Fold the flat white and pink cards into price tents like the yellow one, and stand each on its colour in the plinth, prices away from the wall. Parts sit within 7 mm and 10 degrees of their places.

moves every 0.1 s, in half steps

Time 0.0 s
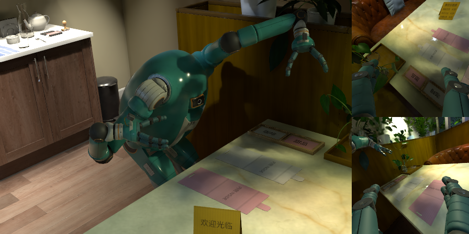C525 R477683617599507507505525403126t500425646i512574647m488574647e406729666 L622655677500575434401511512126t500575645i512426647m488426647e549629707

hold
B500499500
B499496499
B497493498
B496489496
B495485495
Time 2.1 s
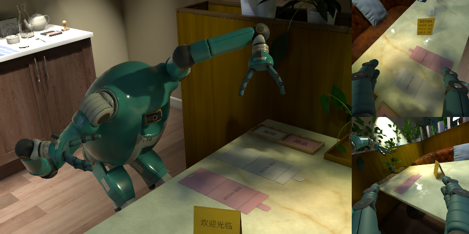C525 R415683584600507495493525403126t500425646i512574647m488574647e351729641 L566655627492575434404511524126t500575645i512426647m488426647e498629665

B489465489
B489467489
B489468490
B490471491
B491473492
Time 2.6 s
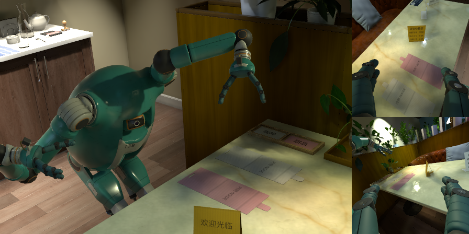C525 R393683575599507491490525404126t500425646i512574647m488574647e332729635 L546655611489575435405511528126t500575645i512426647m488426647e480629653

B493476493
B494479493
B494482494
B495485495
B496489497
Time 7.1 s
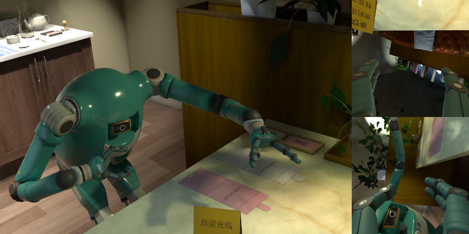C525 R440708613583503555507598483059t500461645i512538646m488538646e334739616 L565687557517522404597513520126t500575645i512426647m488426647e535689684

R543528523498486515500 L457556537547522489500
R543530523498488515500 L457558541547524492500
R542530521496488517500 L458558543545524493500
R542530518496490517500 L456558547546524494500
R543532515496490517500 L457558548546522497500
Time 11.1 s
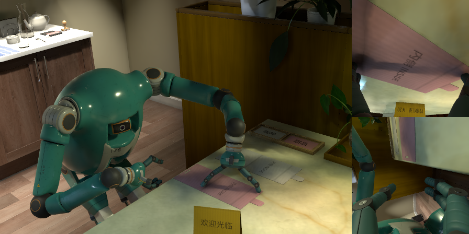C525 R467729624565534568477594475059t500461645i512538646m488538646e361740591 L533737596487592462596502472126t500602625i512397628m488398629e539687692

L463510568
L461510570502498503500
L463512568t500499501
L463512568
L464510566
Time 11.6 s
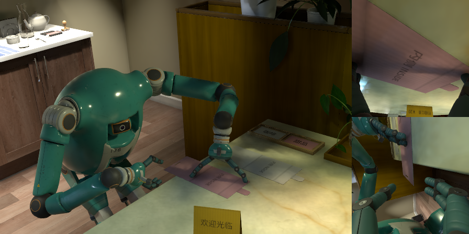C525 R467729624565534568477594475059t500461645i512538646m488538646e361740591 L524737613487592462596502472126t500603625i512397628m488398629e542686709

L470510554e504492540
L479510537e503492531
L488512522t500498501
L493510511
L497500507
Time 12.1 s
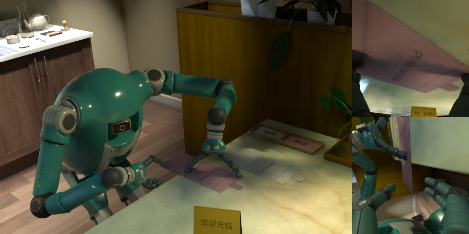C525 R467729624565534568477594475059t500461645i512538646m488538646e361740591 L519737621487592462596502472126t500602625i512398628m488398629e543684716

L497488507
L498470504
L500454504
L502452506t500501500
L504460510
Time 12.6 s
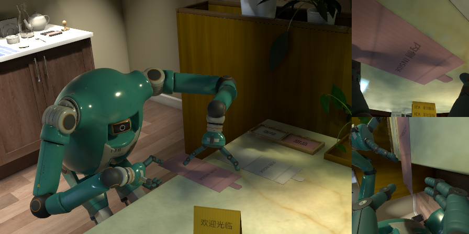C525 R467729624565534568477594475059t500461645i512538646m488538646e361740591 L519728622486592463596504472126t500601626i512398629m488398629e544680716

L502478506
L501492502
hold
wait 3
Lt500497503i500504503m500503503
Lt500488510i500512509m500512509
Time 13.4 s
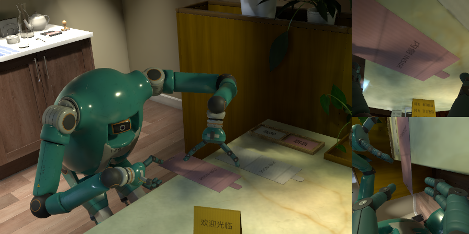C525 R467729624565534568476594475059t500461645i512538646m488538646e361740591 L519726623486592463596504472126t500600627i512400630m488399630e544679717

Lt500479516i500522515m500522515
Lt500477516i500522514m500524515
Lt500483511i500518510m500518510
Lt500491505
hold
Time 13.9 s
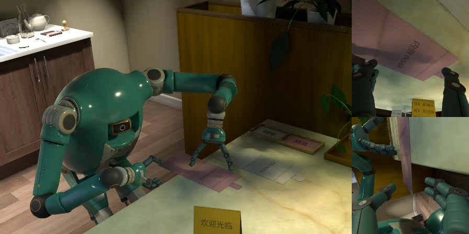C525 R467729624565534568476594475059t500461645i512538646m488538646e361740591 L519726623486592463596504472126t500575645i512425646m488425646e544679717

hold
L504500495501510497500t500496500i500505500m500505500
L508500490501522494500t500488500i500513500m500512500
L512502485500532493500i500512500m500511500
L514502484502538492500t500490500i500512500m500511500
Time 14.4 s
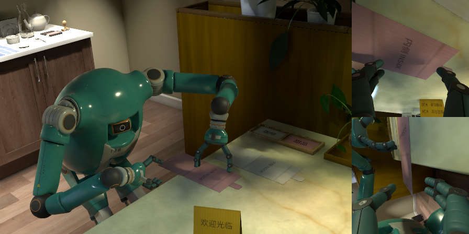C525 R467729624565534568476594475059t500461645i512538646m488538646e361740591 L521726621483593467589500455109t500564646i512438647m488437647e544679714

L515502483501542490500t500493500i500512500m500511500
L514502481501542490500t500494500i500512500m500511500
L516502480502542489500t500495500i500512500m500511500
L515502483502542489500t500494500i500512496m500511499
L515502483501542490500t500493500i500512492m500511495
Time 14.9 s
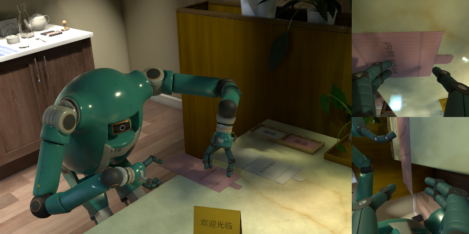C525 R467729624565534568476594475059t500461645i512538646m488538646e361740591 L525727616480595476564494424082t500555646i512457645m488454646e543680705

R498500501 L514502481501542490500t500492499i500513485m500512489
L514502481501542490500t500491498i500511487m500513485
L514502481501542490500t500491495i500504494m500510489
L515502483501542490500t500490492i500503498m500503494
L515502483501540490500t500490488i500502499m500502498
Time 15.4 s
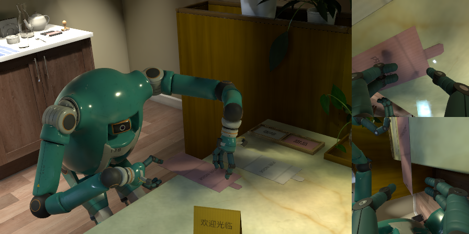C525 R467729624565534568476594475059t500461645i512538646m488538646e361740591 L530727612481597485529491405053t500540640i512469632m488469631e541679695

L514502481500540488500t500489492i500501499m500499499
L514502481501542487500t500496500i500503499m500503499
L514502481502542489500t500501500i500500499m500501500
R498500501500502500500 L514502481501542490500t500500495
L515502483501542490500t500498494i500499500
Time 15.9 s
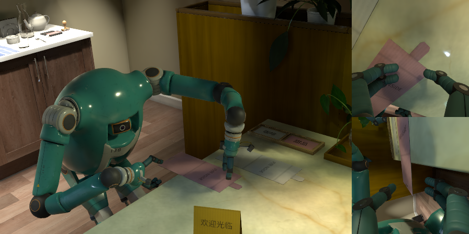C525 R467729624566534567476594475059t500461645i512538646m488538646e360740591 L534728607486599493488491401045t500533632i512471630m488471631e538677686

L514502484501542490500t500499498i500501500m500501500
L511502484501542490500t500498501i500503500m500503499
L512504485501542490500t500501500i500501500m500501500
L510502486501542490500t500497498i500502499m500502499
L511502488501540490500t500499498i500498500m500498500
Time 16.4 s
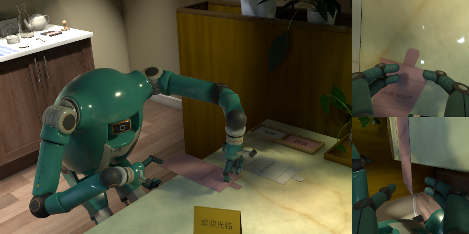C525 R467729624566534567476594476059t500461645i512538646m488538646e360740591 L537728603494600498450496414041t500531630i512472630m488472630e535675678

L510502489501540490500t500499499
L509504487501540490500i500498501
L510514486500528493500
L512524485500512496500
L509518492
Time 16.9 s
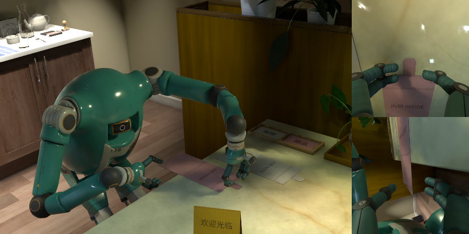C525 R467729624566534567476594476059t500461645i512538646m488538646e360740591 L540732599500600500430500429043t500531629i512470631m488471630e532675674

L502506496
L502500499500500500500
hold
hold
L502512503
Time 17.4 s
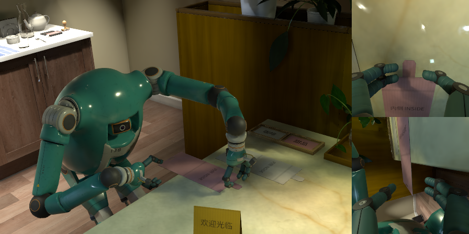C525 R467729624566534567476594476059t500461645i512538646m488538646e360740591 L541732599500600500430500429043t500531629i512470631m488471630e532676673

L503524505
L502526503
L500522500
L500516500
L500512500
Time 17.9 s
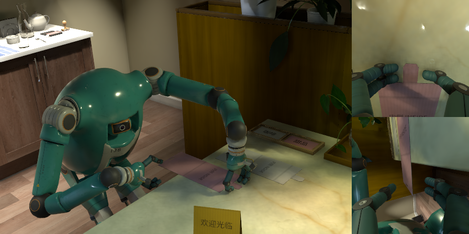C525 R467729624566534567476594475059t500461645i512538646m488538646e360740591 L541737600500600500430500429043t500531629i512471630m488471630e532678674

R500502500 Lm500500501
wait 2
Lm500500502
Lt500495501i500503502m500503502
L500508500t500494501i500504501m500504501
L500504500i500504501m500504501
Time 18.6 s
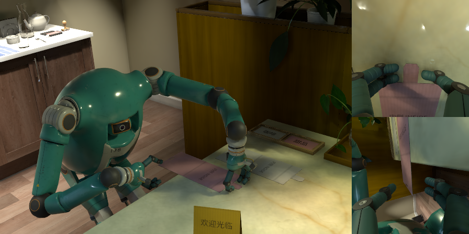C525 R467729624566534567476594476059t500461645i512538646m488538646e360740591 L541737600501600500430500429038t500528630i512472630m488472630e532678674

Lt500497500i500505500m500505500
Lt500498500i500505500m500505500
Lt500498500i500505500m500505500
Lt500498500i500505500m500505500
Lt500497500i500504500m500504500
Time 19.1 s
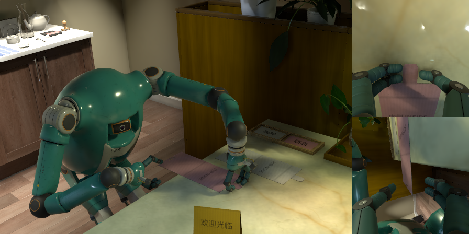C525 R467729624566534567476594476059t500461645i512538646m488538646e360740591 L541737600500600500430500429028t500524629i512479630m488479630e532678674

Lt500497500i500504500m500504500
Lt500497500i500504500m500504500
Lt500496501i500504501m500504501
Lt500500499i500501500m500501500
Lt500498498i500501499m500501499
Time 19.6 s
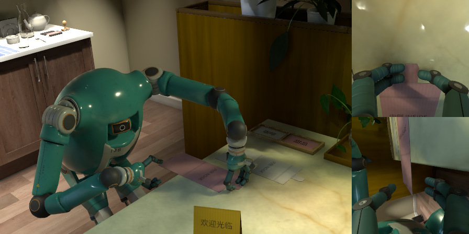C525 R467729624566534567476594475059t500461645i512538646m488538646e360740591 L541737600500600500430500429023t500522630i512482631m488482631e532678674

Lt500496497i500503498m500503498
Lt500495498
Lt500494498i500504499m500504499
hold
L498502501494500494500
L498500501490500488500
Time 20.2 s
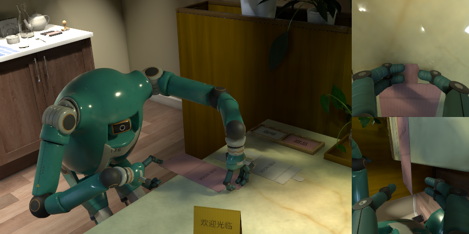C525 R467729624566534567476594476059t500461645i512538646m488538646e360740591 L541737600503600497430500429023t500522629i512482631m488482630e533678675

L499496503484500482500
L499494503479500478500
L499492503476500477500
L497492502476500477500
L497494502476500477500
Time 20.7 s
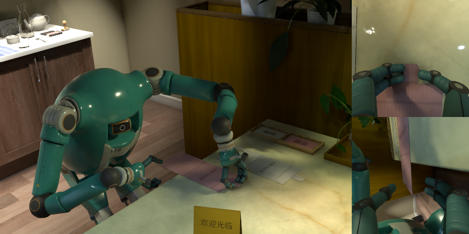C525 R467729624566534567476594476059t500461645i512538646m488538646e360740591 L541735600524594477430500429023t500522630i512482631m488482630e538678686

L497494502478500476500
L498496504478500476500
L498496504476500477500
L496496505477500479500
L496498505479500478500e506506520
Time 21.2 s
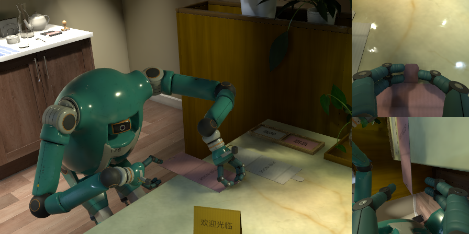C525 R467729624566534567476594476059t500461645i512538646m488538646e360740591 L541733600543580458430500429023t500522630i512482631m488482630e541680694

L498498504480500480500
L497498502482500483500
L498500501487500487500
L498500501492500491500
Li500505497
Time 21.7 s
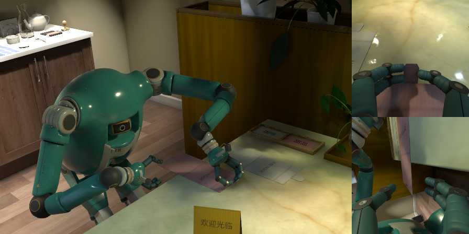C525 R467729624566534567476594476059t500461645i512538646m488538646e360740591 L540732601553567448430500429023t500522630i512482631m488482630e541682697

L500500500499500498500
hold
hold
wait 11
L503502501
hold
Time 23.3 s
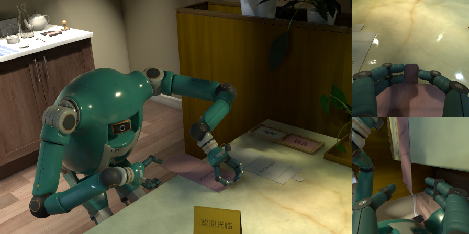C525 R467729624566534567476594476059t500461645i512538646m488538646e360740591 L540732601553567448430500429023t500522630i512482631m488482630e541683697

hold
hold
Lt500497499i500503499m500502500
Lt500499500i500500501m500501500
Lt500502500i500498500m500498500
Lt500503500i500497500m500497500
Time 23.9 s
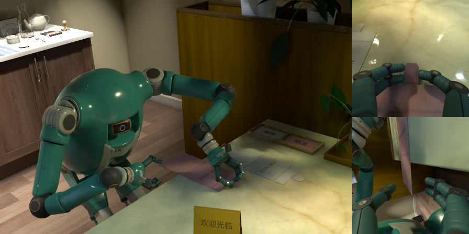C525 R467729624566534567476594476059t500461645i512538646m488538646e360740591 L540732601553567448430500429024t500523630i512481631m488481630e541683698

Lt500505500i500493500m500494500
Lt500508500i500490499m500490500
Lt500506500
hold
hold
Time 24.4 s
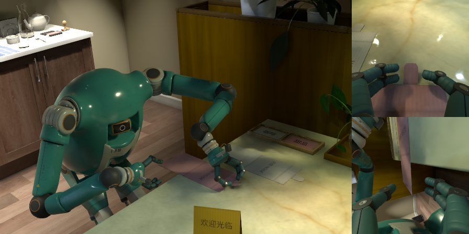C525 R467729624566534567476594476059t500461645i512538646m488538646e360740591 L540732601553567448430500429043t500531630i512471630m488471630e541683698

Li500499500
L498496501
L497488502
L502476506499498503500
L511462510499496506500
L515462509495486515500
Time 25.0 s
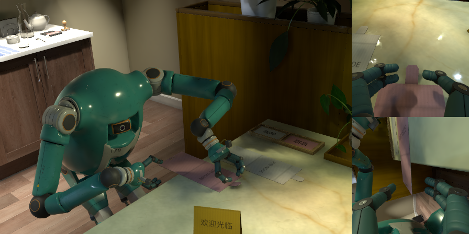C525 R467729624566534567476594476059t500461645i512538646m488538646e360740591 L541727602553568449431498428043t500531630i512471630m488471630e542680699

L515476505493472533500
L514490503490462544500
L514494503489458547500
L514494503491458549500
L517494504489458550500
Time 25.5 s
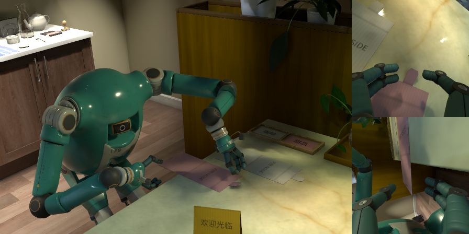C525 R467729624566534567476594476059t500461645i512538646m488538646e360740591 L545723604539582458466470411043t500531630i512471630m488471630e542680700

L518494505488458548500
L520494506489458547500
L521494508491458549500e502500511
L521496508489460547500
L521494508488458548500
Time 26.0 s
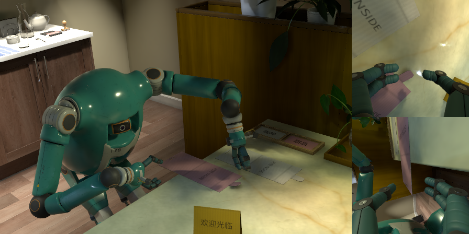C525 R467729624566534567476594476059t500461645i512538646m488538646e360740591 L550722605515590459519457412043t500531630i512471630m488471630e543681703

L521496508489458550500
L521496508489458547500
L520498506489458547500
L519498507488460548500
L519498507488460548500
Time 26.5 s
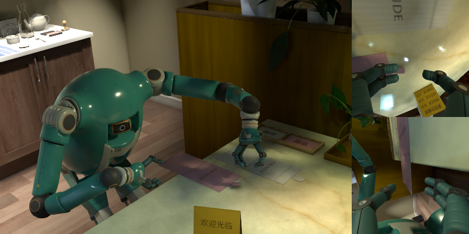C525 R467729624566534567476594476059t500461645i512538646m488538646e360740591 L554721607491586451569470435043t500531630i512471630m488471630e543685707

L517500508489458547500
L513502506491458549500
L516508506491466541500
L520516509492476529500
L519522507496486517500
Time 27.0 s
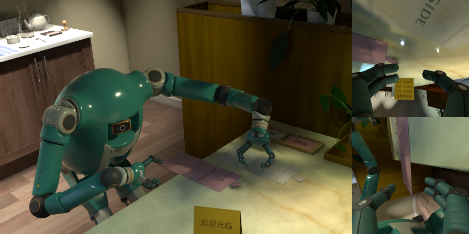C525 R467729624566534567476594476059t500461645i512538646m488538646e360740591 L559723609478575438593498464043t500531630i512471630m488471630e542691713

L509522504499494506500
L500518500
hold
L500502500
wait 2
Lt500501501i500498502m500498502
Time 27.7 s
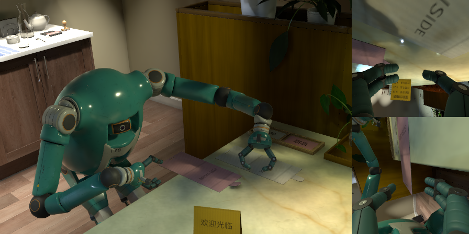C525 R467729624566534567476594476059t500461645i512538646m488538646e360740591 L560726609478574437594500467043t500531630i512471630m488471631e541693713

Lt500510510i500489510m500489510
Lt500526516i500473516m500472516
Lt500533514i500467514m500467514
Lt500530506i500472507m500472507
Lt500519501
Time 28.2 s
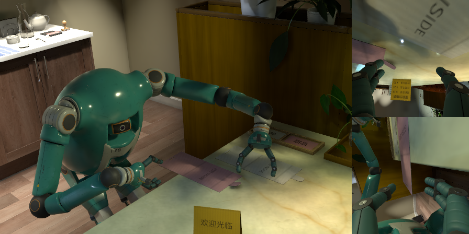C525 R467729624566534567476594476059t500461645i512538646m488538646e360740591 L560726609478574437594500467117t500568647i512434647m488433648e541693713

Lt500511499i500490499m500490499
hold
hold
R516508518t500505500i500495500m500495500 L498508501
R530514536 L497516502i500499500
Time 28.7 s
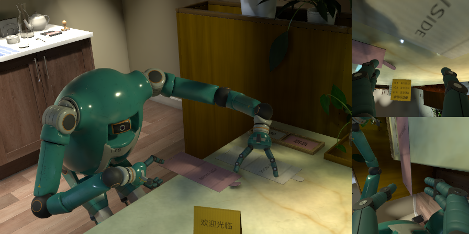C525 R469730627566534567476594476055t500463645i512536646m488536646e361741591 L560727610478574437594500467126t500575646i512427646m488426647e541693713

R536516541t500505500 L498522504
R536518541t500505500i500495500m500495500 L498522501
R535518537t500505500i500495500m500495500 L500520500
R532518532t500505500i500495500m500495500 L500518500
R527514528t500505500i500495500m500495500 L500516500
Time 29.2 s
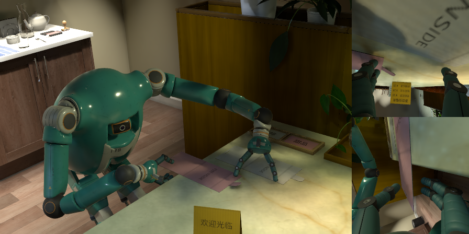C525 R478735637566534567476594476041t500471645i512529646m488529646e370745596 L560732610478574436594500467126t500575646i512425646m488426647e541695714

R520510520t500505500i500495500m500495500 L500516500
R511506510t500505500i500495500m500495500
R504500502501500502500t500505500i500495500m500495500 Li500502501
R500492500508500502500t500505500i500495500m500495500
R502482499517500501500t500505500i500495500m500495500
